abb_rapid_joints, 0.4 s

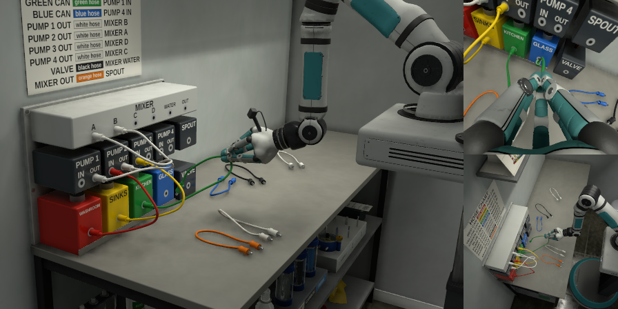R joints 13 48 134 -24 -69 128, 590 -21 198, 90 19 -39, -8 -81 -59, 3, tips 0 -7 150, 8 -2 151, 4 8 151, -6 10 152, -10 -5 152. Torso joints 878. Base. Camera -118 1256 641, 46 -84 -29, -87 -49 3
MoveAbsJ [12.9,48.1,134.4,-24.2,-69.4,128.4], vmax, fine, tool0;
g_MoveTo 2.5;
Set_thumb [0.0,-7.5,150.0];
Set_index [8.5,-1.8,151.1];
Set_middle [4.1,7.6,151.0];
Set_ring [-5.8,10.2,152.2];
Set_little [-9.9,-5.0,151.9];
Set_torso [878.3];
Set_base [0.0,0.0,0.0];

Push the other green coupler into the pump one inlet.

MoveAbsJ [0.4,47.6,137.1,4.6,-68.6,126.0], vmax, fine, tool0;
g_MoveTo 13.9;
Set_thumb [0.0,11.1,139.4];
Set_index [-16.2,5.5,137.5];
Set_middle [-9.8,-14.3,137.5];
Set_ring [9.4,-13.4,137.7];
Set_little [16.2,5.8,137.2];
Set_base [0.1,-0.1,0.0];
